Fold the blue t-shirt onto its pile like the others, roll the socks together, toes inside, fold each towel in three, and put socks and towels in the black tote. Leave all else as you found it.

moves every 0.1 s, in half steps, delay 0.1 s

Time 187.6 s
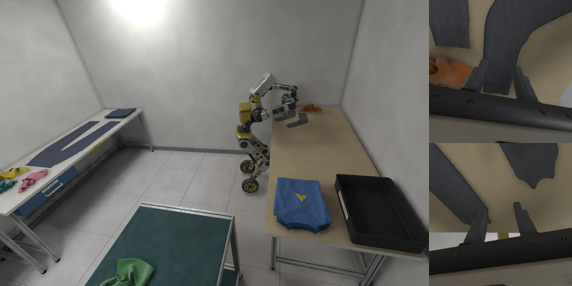C532 R660757753499600500500500400044e650695682 L699757802500600500407500537044e639698842

R491524574502464499500 L511524549500492500500
R491524574500464500500 L510524547500490500500
R491522567500468500500 L512524545500492500500
R494514542502480499500 L507514529
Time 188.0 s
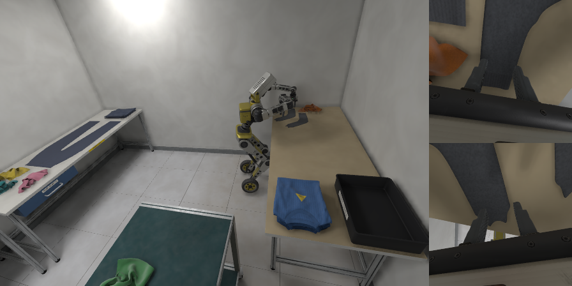C532 R658763769499600500526500403044e650700698 L701763813500600500405500531044e637700845

L503504510502498499500
R500500500 L500500500
hold
hold
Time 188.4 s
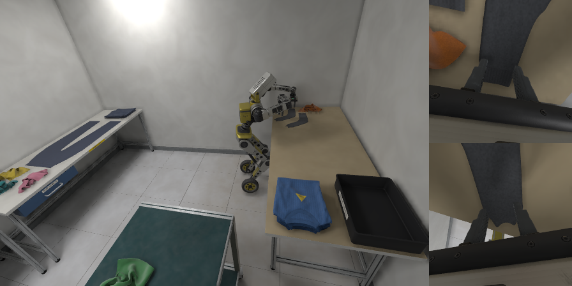C532 R657764774499600500535500406044e649702703 L702764816500600500404500529044e637701845

hold
L500498500
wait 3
R501516502500500500496 L500516500500500500496
R501532502 L500532500
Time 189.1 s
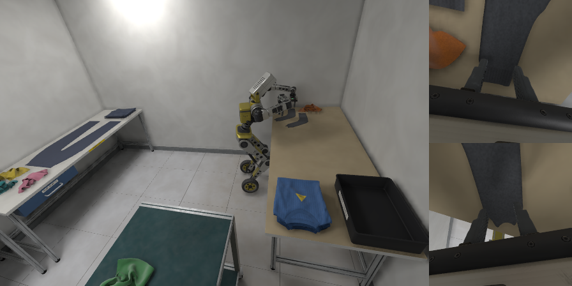C532 R657764774500600500534500406044e649702702 L702764816500600500404500529044e637701845

R501540502 L502542499
R500538500 L502538499
R500528500 L500528500
R500518500 L500516500
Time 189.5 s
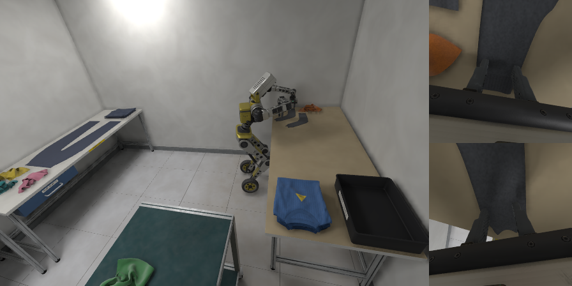C532 R657772774500600500534500406040e649706703 L702772816500600500404500529040e638704845

R500510500 L500510500
R500510500 L500510500
R500510500 L500512500
R498510501 L500510500
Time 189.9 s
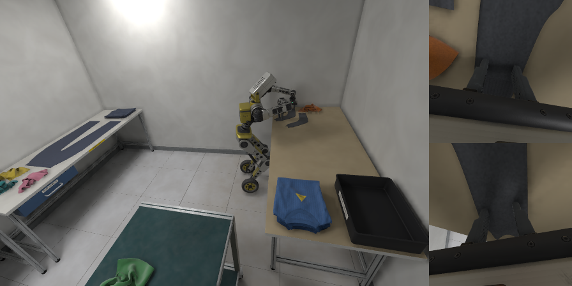C532 R657775774500600500534500406040e649708703 L702775817500600500404500529040e638705845

L500506500
R500502500
hold
hold
hold
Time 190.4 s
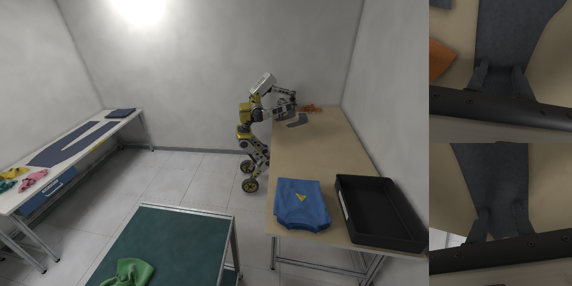C532 R657776774500600500534500406040e649708704 L702776816500600500404500529040e638706845

hold
R500502500500500500494 L500500500500500500494
hold
R500502500500500500494 L500500500500500500494
hold
R500502500500500500494 L500500500500500500494
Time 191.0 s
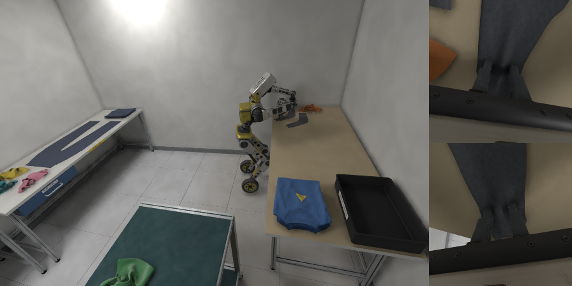C532 R657776774500600500534500406028e649708704 L702776816500600500404500529030e638706845

hold
R500502500500500500494 L500500500500500500494
hold
R500502500500500500494 L502502499500500500494
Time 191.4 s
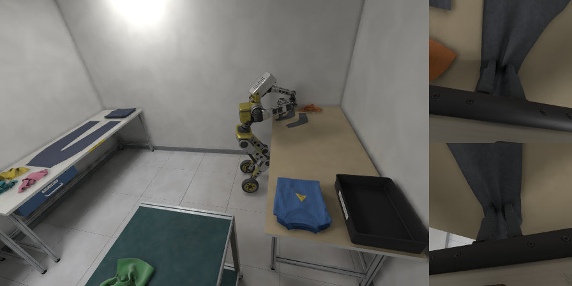C532 R657776774500600500534500406016e649708704 L702776816500600500404500529018e638706845

hold
R500502500500500500497 L500500500500500500496
hold
R500502500500500500497 L500500500500500500497
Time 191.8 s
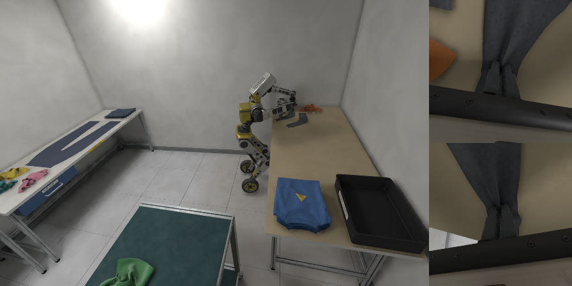C532 R657776774500600500534500406006e649708704 L702776816500600500404500529007e638706845

hold
hold
hold
hold
R500502500500500500504
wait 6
R499486498 L500486500
R501470496 L501470498
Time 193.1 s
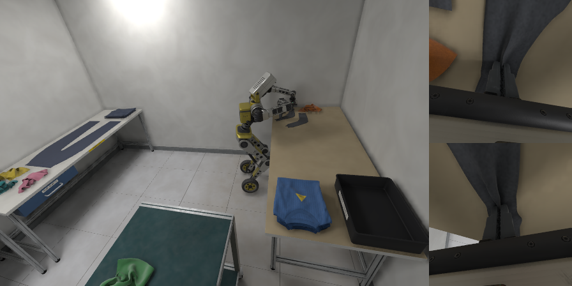C532 R657776774500600500534500406003e649708704 L702776816500600500404500529004e638706845

R501462496 L501462496
R501462498 L501462496
R501464498 L501464498
R502464493 L503464495
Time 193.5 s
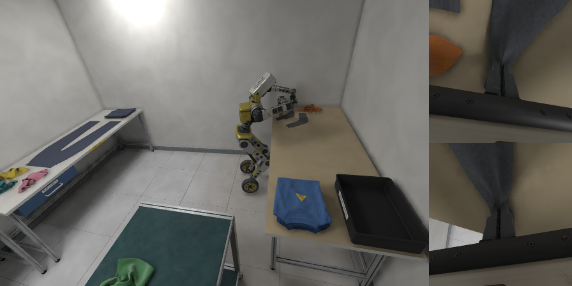C532 R657769774500600500534500406003e649704702 L702769816500600500404500529004e638703845

R511470476 L508470479
R521478458 L517476459e519484473
R525480451 L521480452500500500500e527484465
R524480449 L521480452e525488465
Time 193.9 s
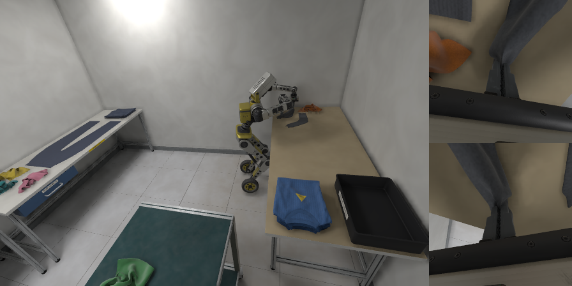C532 R660763769500600500534500406003e650701697 L704762811500600500404500529004e640700842

R525480451498500501500 L521480454e526490463
R524480449 L521480452
R522480449e499484456 L521480452
R524482449e497482457 L523482451
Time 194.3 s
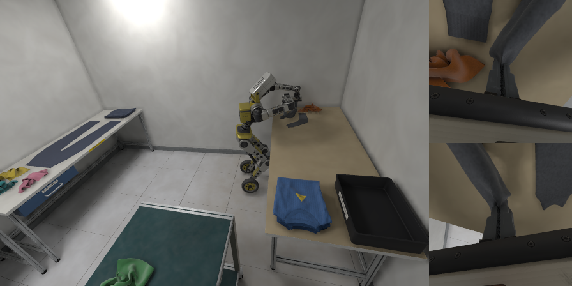C532 R665758758500600500534500406003e651699687 L709758801500600500404500529004e645698834

R530492449500498500500e498492459 L527492450
R534502446e499504456 L532502448500498500500
R535506445500498500500 L534506446500496500500
R535506445 L534506446
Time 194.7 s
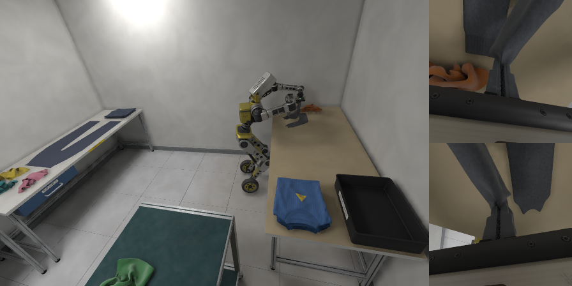C532 R671756747500600500535500406003e650697678 L715756790500600500404499528004e651697823

R537506445500498500500 L532506448499498498500
R537506445500496500500 L534506448499496498500
R535506445 L535506445
R532506448 L532506448500498500500
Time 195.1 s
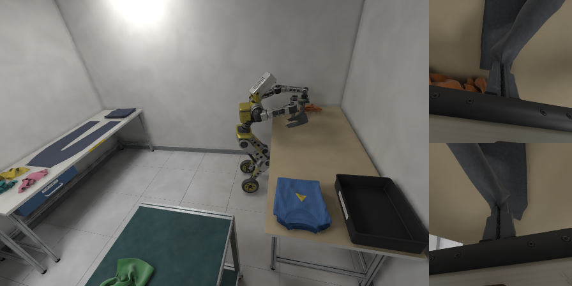C532 R679757735500600501537501407003e650699669 L722757779500600500403500526004e657700809

R521504466 L518504469
hold
R501500502498498499500
L502500501
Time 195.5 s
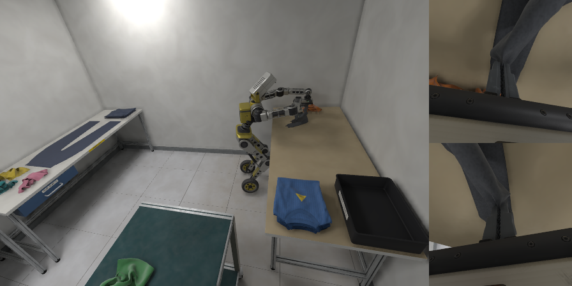C532 R684758727500600501537501407003e649700664 L726758772500600500403500525004e659704796

R500500500500500500500
L499500498
hold
hold
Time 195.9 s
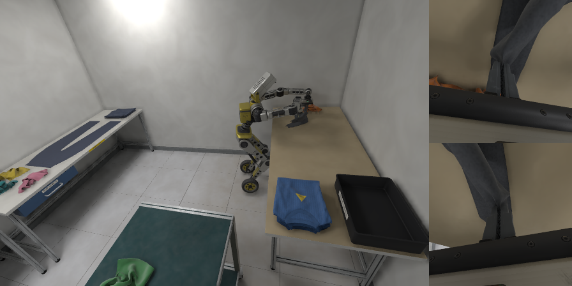C532 R684758728500600500538500407003e649700665 L727758771500600500403500525004e659704796

hold
hold
hold
hold
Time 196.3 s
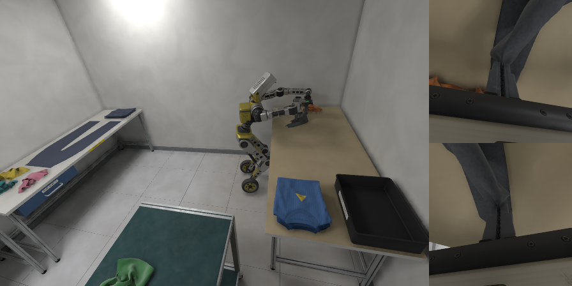C532 R684758728500600500538500407003e649700665 L727758772500600500403500525004e659704796

hold
R503498497 L502500499499500498500
R514494485 L515496487497500490500
R527492473 L529492472495500483500
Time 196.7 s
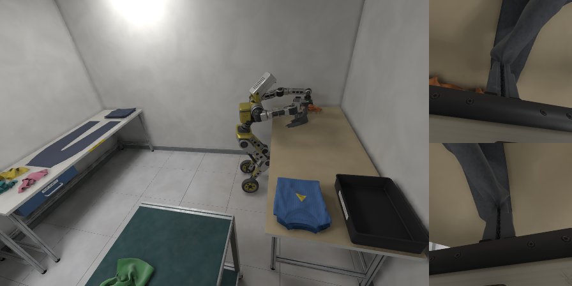C532 R684758727500600500538500407003e649700665 L727758772500600500403500525004e659704796

R534490467 L535490464494500481500
R536490466 L535490464494498479500
R536490466 L536490466494498479500
R534492467 L534492469494500479500
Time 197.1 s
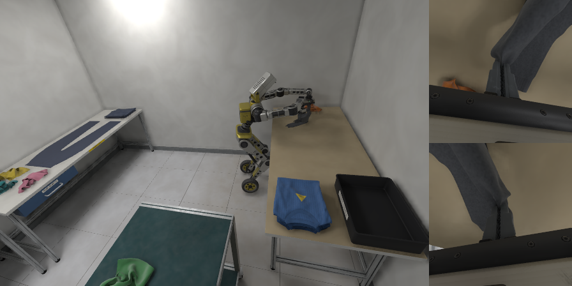C532 R691756721500600500538500407003e649700663 L733756765514599496404514524004e659703793

R521504479 L521504479
R506518494 L506516494498500494500
R500524500 L502522499
R499522502 L499522502500500500500
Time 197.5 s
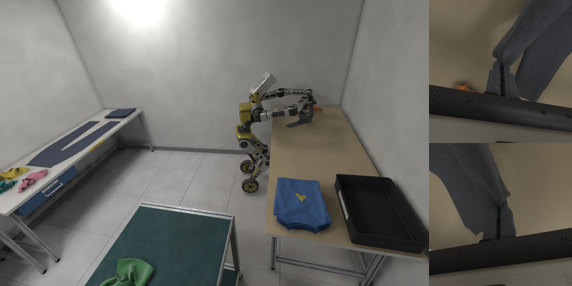C532 R695757717500600500538500407003e649701662 L738757760523597493406524524004e659704792

R492518509 L494520508501500504500
R486516517 L486516517502500506500
R484514522 L482512522502500508500
R484512522 L484512522502500508500
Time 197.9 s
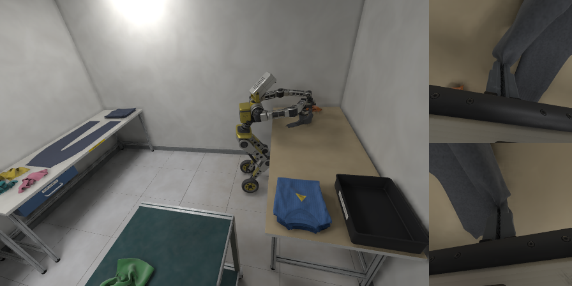C532 R694761718500600500538500407003e649703662 L737761762521598494405522524004e659705795

R483512520 L483512520503500510500
R483512520 L481514520503500510500
R481512520 L483512520502500508500
R484512522 L483514520502500508500
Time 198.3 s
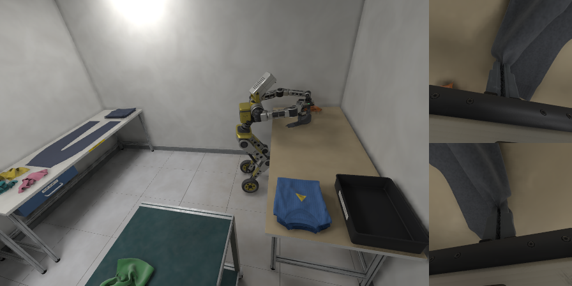C532 R690764723500600500538500407003e649704664 L733764767515599496404516524004e659706799

R485514519 L483514520502500508500
R484514517 L484514517502500508500
R484514515 L486512515502500508500
R485514513 L486514515502500508500
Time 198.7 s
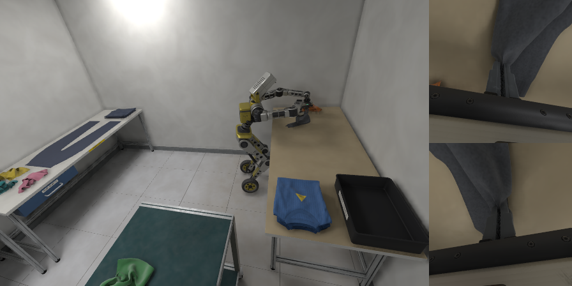C532 R687767727500600500538500407003e650705665 L729767771510600497404510524004e659706802

R486514515 L486514515502500508500
R486514515 L486514515502500508500
R484514515 L486512515503500510500
R486512515 L486514515502500508500
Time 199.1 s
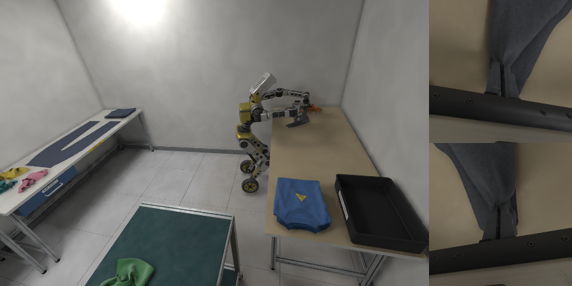C532 R684770730500600500538500407003e651706667 L726770774504600499403504525004e658707804

R489512512 L487514512501500504500
R490512509e502500508 L489514512
R490514509e502500508 L492512507
R492512509 L492512507
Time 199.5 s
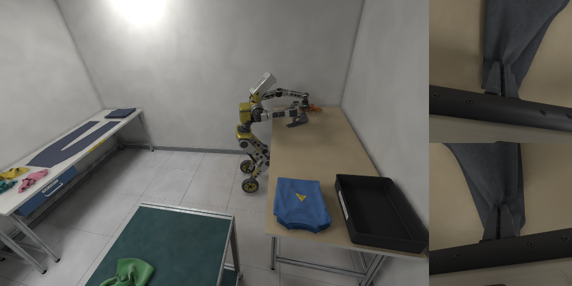C532 R681773733500600500538500407003e651707668 L723772777500600500403500525004e658708806

R495508504 L495508506
hold
R500500500
hold
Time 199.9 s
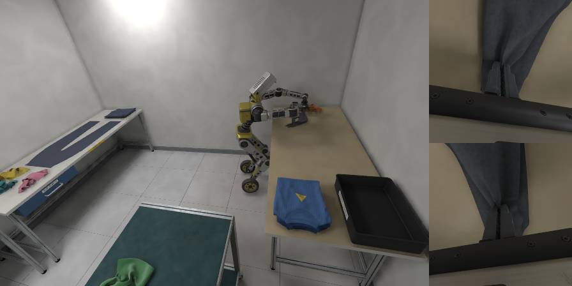C532 R680774734500600500538500407003e651707669 L722774778500600500403500525004e658708808

hold
R500504500 L500504500
R498508501 L498506501
L498506501
hold
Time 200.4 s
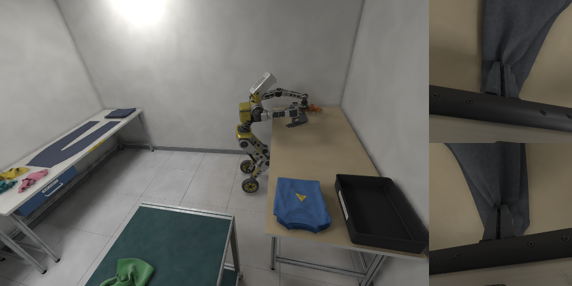C532 R680775734500600500538500407003e651708669 L722775778500600500403500525004e658709808

hold
hold
hold
L500502500
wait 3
R500500500500500500539 L500502500500500500538
hold
hold
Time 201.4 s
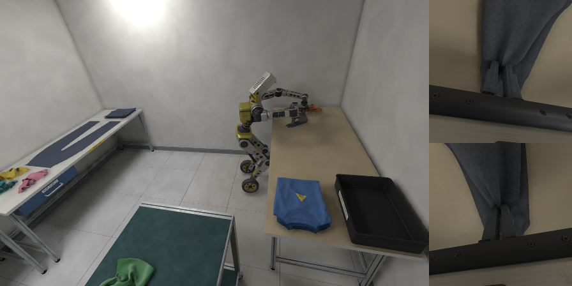C532 R679775734500600500538500407018e651708669 L722775778500600500403500525025e658709809

hold
hold
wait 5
R499486498 L498488501
R497474497 L498474501
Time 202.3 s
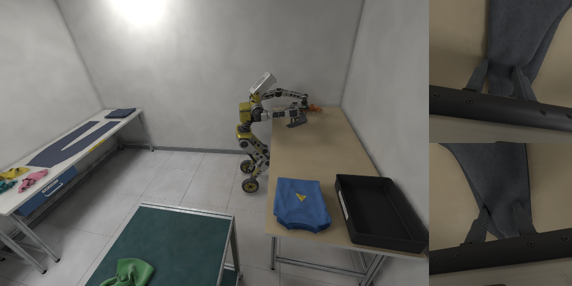C532 R679775734500600500538500407042e651708669 L722775778500600500403500525042e658709809

R497466497 L498464501
R496468495 L498466501
R497466497 L498466501
R493468492 L494468500501502502500
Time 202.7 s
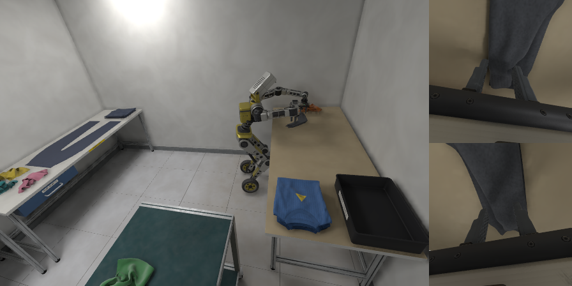C532 R679768733500600500538500407042e651705667 L722768778501600500403500525042e657705810

R477470465500508500500 L473470500501510502500
R460472437500518500500 L449472499500520500500
R451472423500522500500 L437470498500524500500
R449472422501522502500 L436472497500524500500e473468550
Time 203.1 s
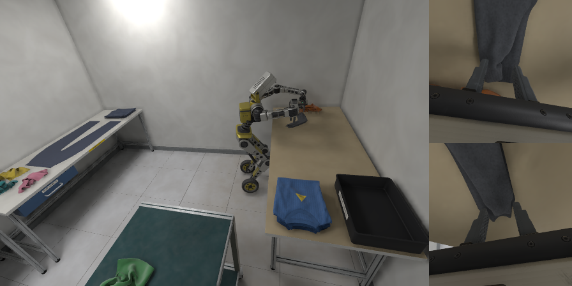C532 R673761724501600500530500405042e648701659 L714761778500600500406500534042e655701816

R449474422501522502500e453480422 L439474498500524500500
R449474422498522501500 L437474498498524501500
R449472423498522501500 L437472498499524502500
R451472423501522502500 L439472498501524502500
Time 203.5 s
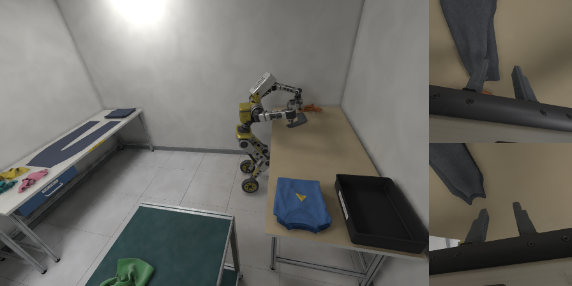C532 R662756707501600500514500401042e638697641 L701756777501600500414501550042e649695826

R451474421501522502500 L438472496501524502500
R451474421498522501500 L437474498501524502500
R449474422498522501500 L437474498500524500500
R452474427501520502500e421504447 L441476499500524500500e476484524
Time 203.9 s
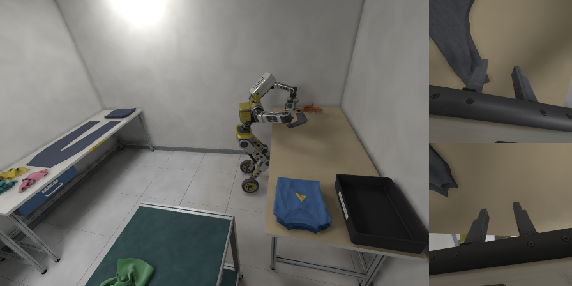C532 R652750690501600500498500400042e624697626 L687750777500600500424500565042e644692833

R469484455501512502500 L464484498
L487494500501504502500
R502500499
R502500499
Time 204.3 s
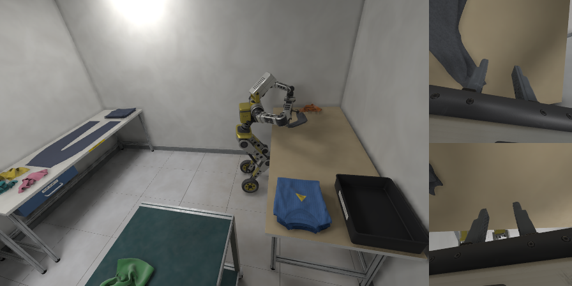C532 R646747682500600501490501400042e612698618 L681747777500600500430500572042e641690836

hold
hold
R496500493 L495510478500486500497
R491500484 L488516455499470498500
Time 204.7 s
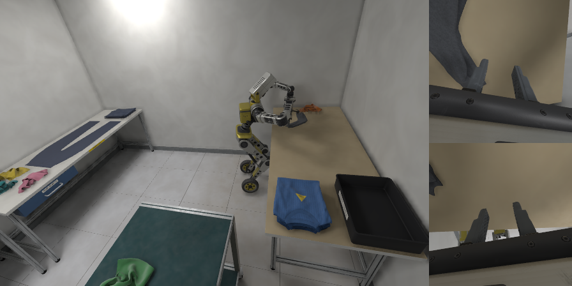C532 R646747682500600500490500400042e612697618 L681747776500600500429500571041e641690836

R490500480 L485518446499464498500
R490500482 L488518447499462498500
R488500483 L489520449499462498500
R488500481 L486518448499464496500
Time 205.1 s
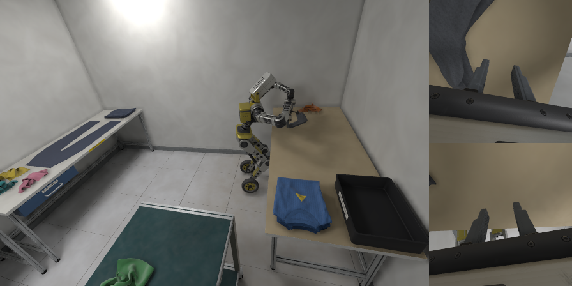C532 R644747678500600500490500400042e609699616 L678751765501600500413501549039e645689830

R490500480 L486516448499464496500
R490500482 L487518450499464498500e516488455
R490500482 L489518449499464498500
R488500483 L488516447499464496500
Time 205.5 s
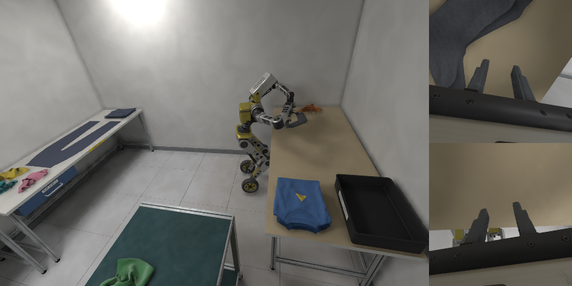C532 R642747674500600500490500400042e604701614 L675755754503600501403503524039e649687821

R488500483 L486518448499462498500
R490500482 L487518450498462499500
R490500480 L487518450498464499500
R488500481 L486518448499464498500
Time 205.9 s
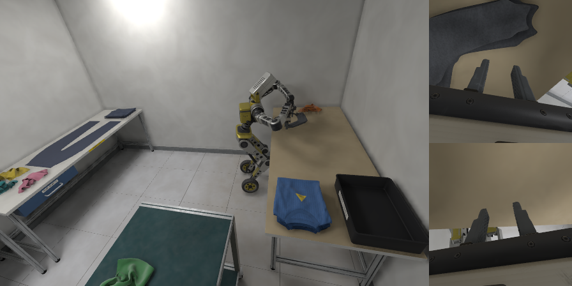C532 R640747670500600500490500400042e599703612 L672759742504600501400504496039e652686811

R490500482 L486518448499464498500
R490500482 L486518448499464496500
R490500482 L487518450499464496500
R490500482 L489516451499466498500
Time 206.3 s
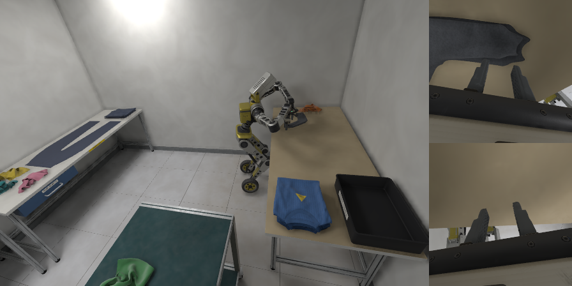C532 R637747666500600500490500400042e594705610 L669763731506600502405506470039e654686799

R493500490 L493510471499478498500
R497500497 L497504490
hold
hold
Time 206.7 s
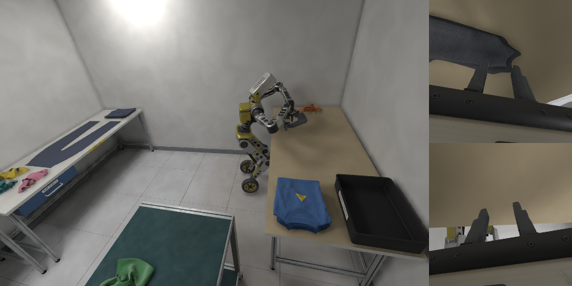C532 R636747664500600500490500400042e591706609 L668765726507600503410507457039e654687792

hold
hold
hold
L502498499
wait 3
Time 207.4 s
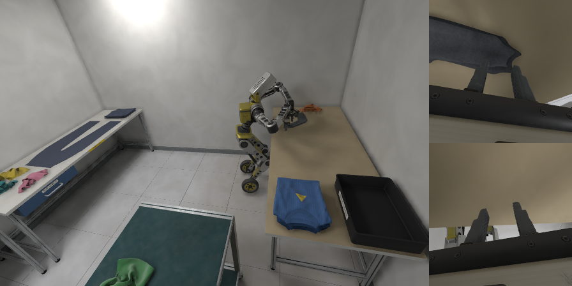C532 R636747664500600500490500400042e591706609 L669764726507600503410507457039e654687792

L501516502500500500503
L503532503e503508495
L505538503
L505534503
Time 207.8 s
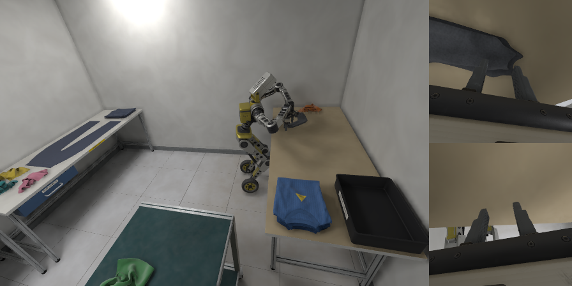C532 R636747664500600500490500400042e591706609 L669769726507600503410507457042e655688791

L503526503
L501518502
L500514500
L500512500
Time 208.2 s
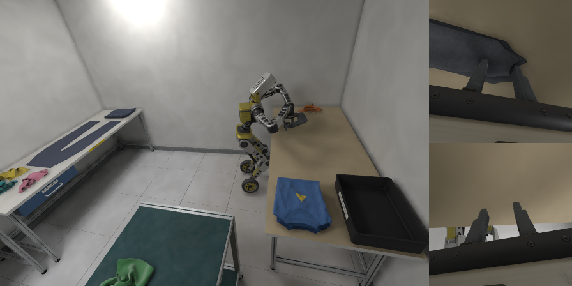C532 R636747664500600500490500400042e591706609 L669774727507600503410507458042e656691791

L500512500
L500512500
hold
hold
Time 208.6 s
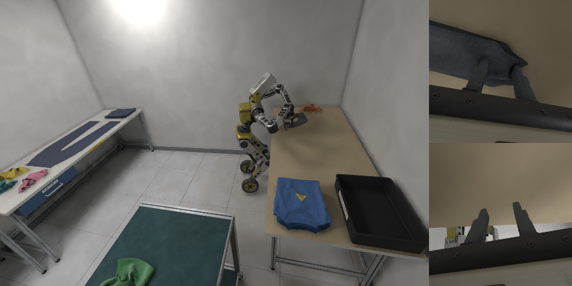C532 R636747664500600500490500400042e591706609 L669776727507600503410507457042e656692790

L500504500500500500494
hold
L500502500501500502494
hold
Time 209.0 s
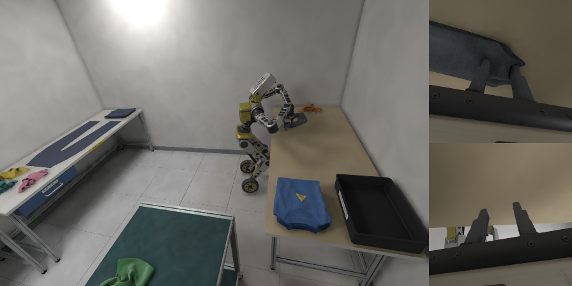C532 R636747664500600500490500400042e591706609 L669776727507600503410507458030e656692790

L500504500500500500494
hold
L498502501500500500494
hold
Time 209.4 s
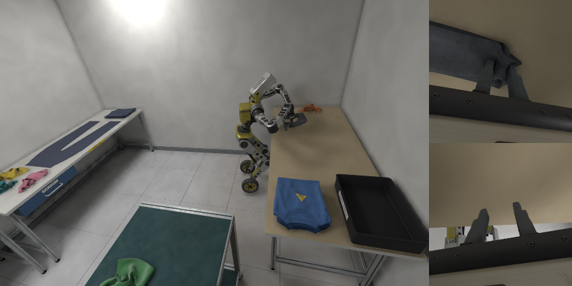C532 R636747664500600500490500400042e591706609 L670776727507600503410507457019e656692790

L498504501500500500494
hold
L500504500501500502496
hold
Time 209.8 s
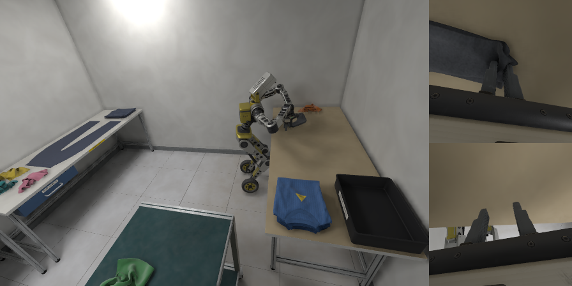C532 R636747664500600500490500400042e591706609 L670776727507600503410508457009e656692790

L498504501500500500497
hold
hold
hold
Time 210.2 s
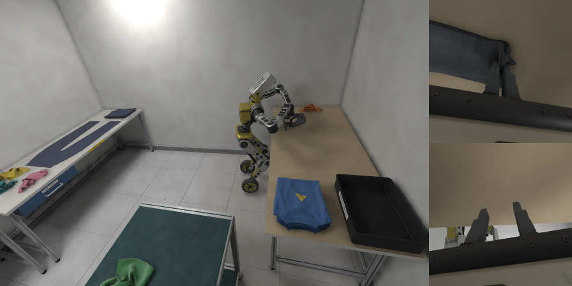C532 R636747664500600500490500400042e591706609 L670776727507600503410508457006e656692790

L500504500501500502497
hold
hold
L498504501498500501504
